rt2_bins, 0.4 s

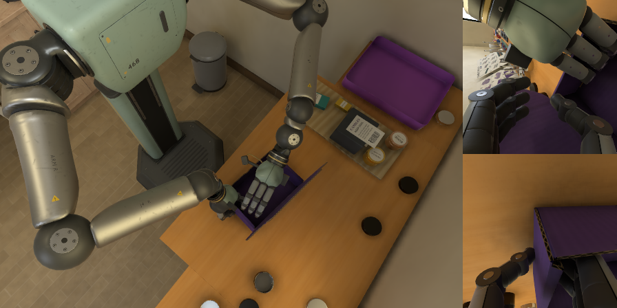R 522 -108 30, 36 14 -92, -2 99 14, 4, tips 0 -13 144, 23 10 145, 0 8 144, -23 7 143. L 570 -82 135, 18 -85 -50, -11 48 -87, 27, tips 0 24 145, 23 -21 146, 0 -22 147, -23 -22 146. Base. Camera 618 -241 957, -24 28 -93, 75 66 0

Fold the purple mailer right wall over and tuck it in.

0 128 126 129 137 127 128 255 128 126 129 128 130 129 128 130 129 128 129 128 131 97 108 128 127 119 199 128 128 128 128 128 128 128 128 128 128 128 128 128 128 128
